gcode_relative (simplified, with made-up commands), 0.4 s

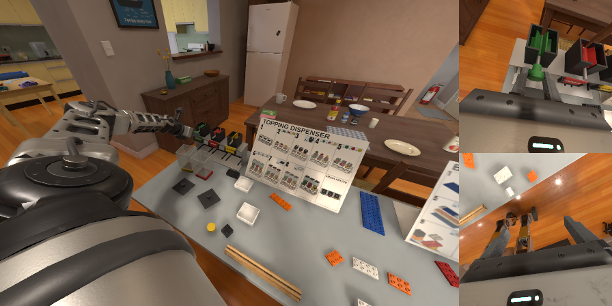R 271 -260 260, 0 0 -100, 0 -100 0, 110. L 471 696 152, 74 19 -64, 26 -97 1, 30. Base. Head 45 38. Camera 101 61 579, 56 56 -61, 71 -71 0

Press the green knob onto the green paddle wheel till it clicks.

T2 G91 G1 X8.6 Y1.8 Z-1.1 A0.0 B0.0 C0.0 S0.4
